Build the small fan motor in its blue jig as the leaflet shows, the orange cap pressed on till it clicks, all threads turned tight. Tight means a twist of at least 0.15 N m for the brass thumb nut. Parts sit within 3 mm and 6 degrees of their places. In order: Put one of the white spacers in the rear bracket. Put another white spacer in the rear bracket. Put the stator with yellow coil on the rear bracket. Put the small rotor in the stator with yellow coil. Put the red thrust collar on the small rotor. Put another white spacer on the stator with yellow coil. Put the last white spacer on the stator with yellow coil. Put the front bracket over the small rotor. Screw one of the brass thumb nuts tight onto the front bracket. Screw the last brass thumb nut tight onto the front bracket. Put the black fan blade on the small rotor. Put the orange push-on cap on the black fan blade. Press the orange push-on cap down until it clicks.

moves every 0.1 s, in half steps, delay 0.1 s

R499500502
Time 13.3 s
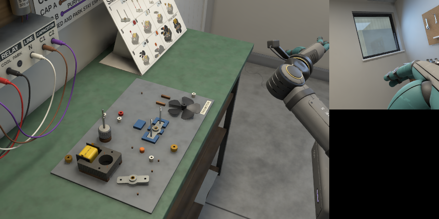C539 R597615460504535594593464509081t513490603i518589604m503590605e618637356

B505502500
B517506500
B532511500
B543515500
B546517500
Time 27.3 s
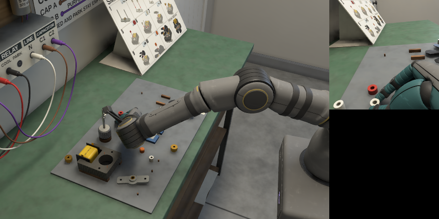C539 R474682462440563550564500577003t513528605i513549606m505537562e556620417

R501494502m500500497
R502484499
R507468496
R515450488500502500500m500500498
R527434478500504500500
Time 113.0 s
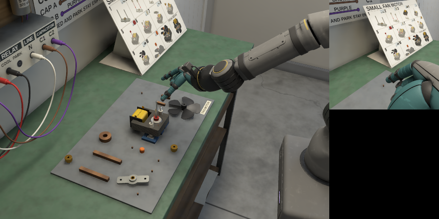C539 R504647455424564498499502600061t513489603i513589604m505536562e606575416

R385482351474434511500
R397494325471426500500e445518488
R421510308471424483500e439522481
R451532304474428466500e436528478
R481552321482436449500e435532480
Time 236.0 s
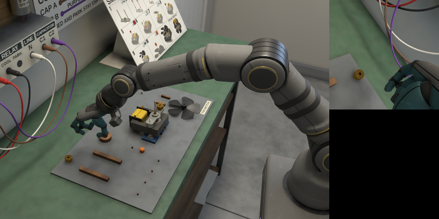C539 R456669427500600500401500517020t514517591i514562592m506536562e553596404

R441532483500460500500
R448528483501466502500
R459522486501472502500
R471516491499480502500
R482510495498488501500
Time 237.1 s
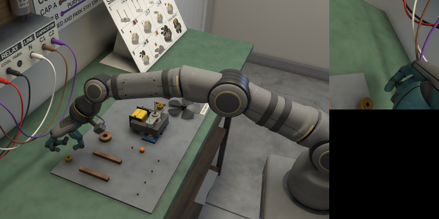C539 R441677422500600500402500482020t514517591i514562592m506536562e542618411

R500510500
R501524496501500502500
R501534496
R501536496
R501532498
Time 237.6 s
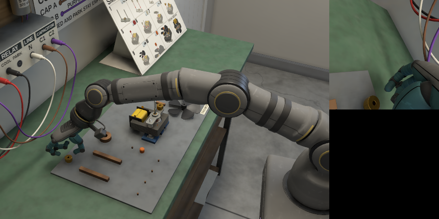C539 R441681421500600500402500482020t514517591i514562592m506536562e542618411

R500522500
hold
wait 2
Rt500503500i500497500
Rt500505500i500495500
Ri500495500
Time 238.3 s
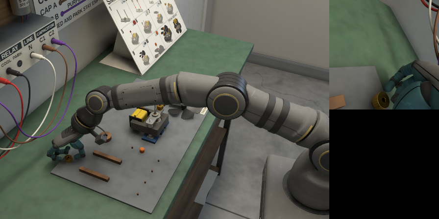C539 R441685421500600500402500482020t514517591i514562592m506536562e541620412

Ri500495500
Ri501495500
Rt501502500i501495500
Rt501502500i501495500
Rt500503500i500495500
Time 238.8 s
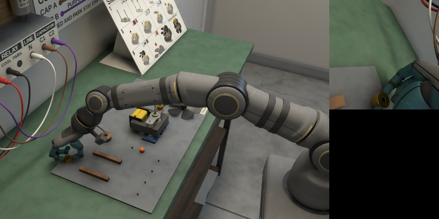C539 R441685421500600500402500482011t514522591i515554592m506536562e541620412

Rt500500499i500499499
Rt500503498i501497498m500500499
Rt500505497i501495496m500500497
Ri501495497
Rt501506498i501493497m500500497
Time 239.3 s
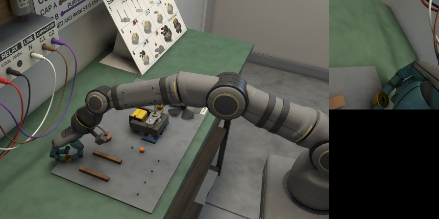C539 R441685421500600500402500482009t514523590i515552592m506536562e541620412

Rm500500497
hold
R502490501t500505498m500500497
R505478503
R519464509500498500500
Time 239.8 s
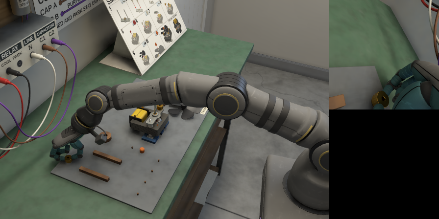C539 R441685421500600500402500482007t515524590i515552592m506536557e541620412

R536454517m500500498
R559446528
R576440536500498500500
R588442541499496498500m500501499
R593448545
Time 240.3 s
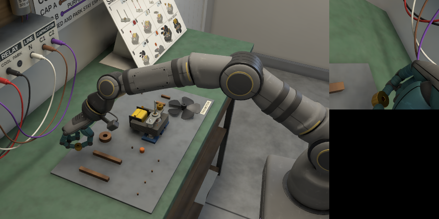C539 R448676424499600500402499482007t515524590i515552592m506536554e549606415

R597456546499496498500
R600462548
R600468548498496499500
R600472550498496499500
R600480550499496498500
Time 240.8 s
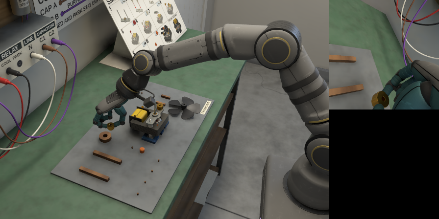C539 R472665435499600500402499479008t515524590i515552592m506537553e566590419

R598488548499496498500
R586496541
R571500535
R550502524499498498500
R533502516
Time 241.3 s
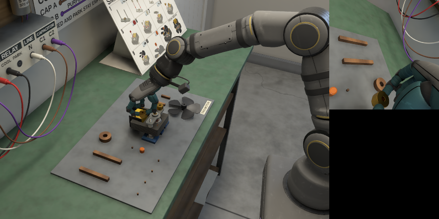C539 R491663444499600500403499477008t515524590i515552592m506537553e580583419

R517502508
hold
hold
hold
R496508501499500496500
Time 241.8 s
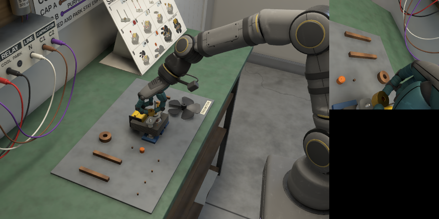C539 R497663446500600500403500476008t515524590i515552592m506537553e582582419

R492516502498500494500
R492518502497500495500
R497516503
R500512500
R500510500
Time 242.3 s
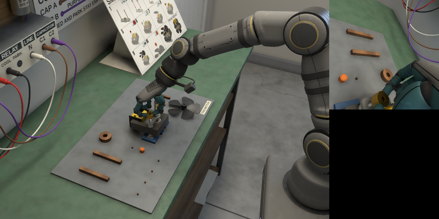C539 R496666447503600498403503476008t515524590i515552592m506537553e580584421

R500508500
R500506500
R500506500
R500508500
hold
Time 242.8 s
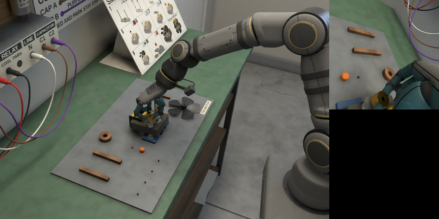C539 R496668446503600498403502476008t515524590i515552592m506537553e579584421

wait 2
Ri501495498
Rt500501499i500501499m500500501
Rt500497500i500505500m500500502
Rt498497500i502504500m500500503
Rt494499500i506502500
Rt490501500i509498500m500500502
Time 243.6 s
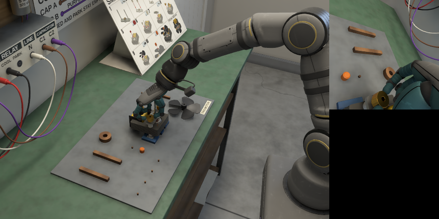C539 R497669446503600498403502476012t514522590i516556591m506537556e579584422

Rt490503500i509496500
Rt494503500i505495500m500500502
Rt500506499i500494499
Rt504508499i496492498
Rt505508499i495493498
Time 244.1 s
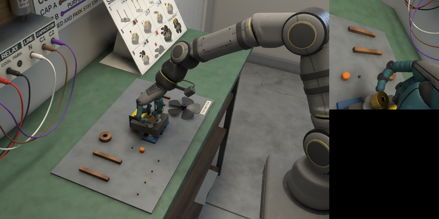C539 R496669446503600498403502476005t504527590i525550591m506537558e579584422

Rt505504499
Rt506504499
Ri496495497
Rt507504498i496496497m500500501
Rt507504498i495496497
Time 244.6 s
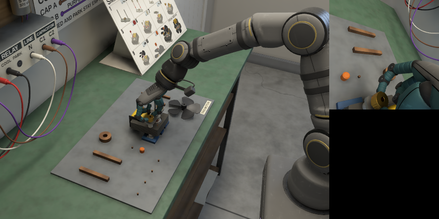C539 R496669446503600498403502476004t507527591i522550592m506537558e579584422

Rt508504497i495495497
Rt508505497
hold
Rt505506497
Rt503499499i499502499
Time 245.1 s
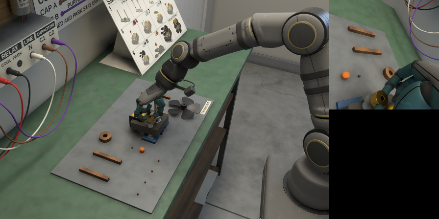C539 R497669447503600498403502476007t514525591i516552592m506537559e579584422

Rt503497500i499505500
Rt501497500
Rt496498500i504502500
Rt490501500i508499500
Rt488502500i511496500
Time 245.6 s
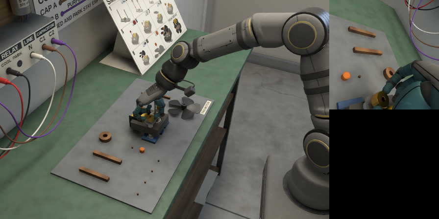C539 R497669446503600498403502476013t514522591i517556592m506537559e579584422

Rt491503500i507496500
Rt497505499i502495499
Rt503507499i497493498
Rt505508498i495492497
Rt505505499i496494498
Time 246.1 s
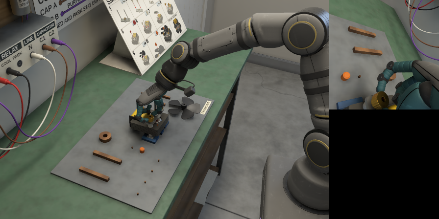C539 R496669446503600498403502476003t505527590i524549591m506537559e579584422

Rt505504499
Rt506504499i496495498
Rt507504498
Rt507504498i495496497
Rt507504497i495495497
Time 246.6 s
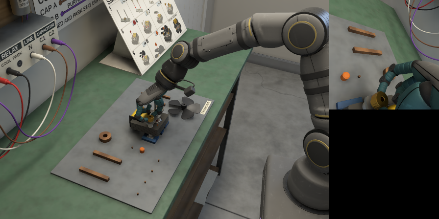C539 R496669446503600498403502476005t508526591i521550592m506537559e579584422

Rt508505497
Ri497495497
Rt506506497
Rt503499499i499501499
Rt502498500i499504500
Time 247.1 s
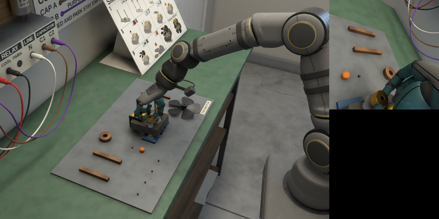C539 R497669447503600498403502476007t514525591i515552592m506537559e579584422

Rt501497500i499505500
Rt498498500i502503500
Rt493500500i507500500
Rt489502500i510497500
Rt489503500i509496500
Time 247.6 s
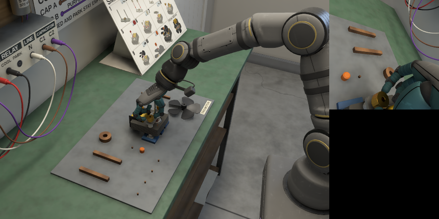C539 R496669446503600498403502476012t511522591i519556592m506537559e579584422

Rt495504499i504495499
Rt501506499i499493499
Rt505508498i496492498
Rt506506499
Ri496495498
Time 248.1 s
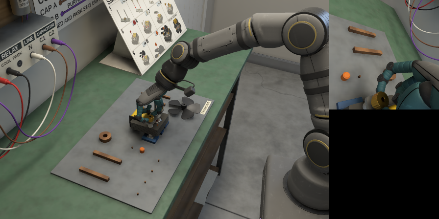C539 R496669446503600498403502476003t505528590i524549592m506537559e579584422

Rt506504499
hold
Rt507504498i496495497
Rt508504498i495495497
Ri495495497
